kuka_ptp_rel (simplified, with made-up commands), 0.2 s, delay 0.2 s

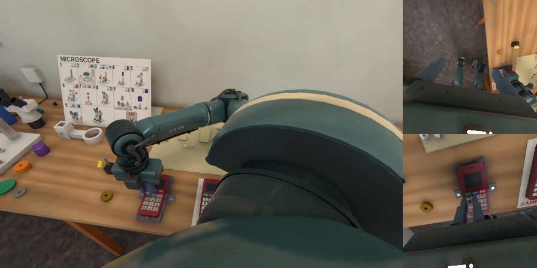R joints 53 52 -66 128 -111 98 133, 340 -189 838, 0 0 -100, -89 -45 0, 13. L joints 121 24 -98 83 -63 98 -122, 471 96 1120, 0 0 -100, 0 -100 0, 110. Torso joints 352. Base. Head -57 43. Camera 75 -69 1286, 40 -61 -68, -84 -55 0

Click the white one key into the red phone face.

R: PTP_REL {A1 -0.07, A2 0.05, A3 -0.04, A4 -0.06, A5 -0.08, A6 -0.10, A7 -0.09}
R: GRIP(8.7)
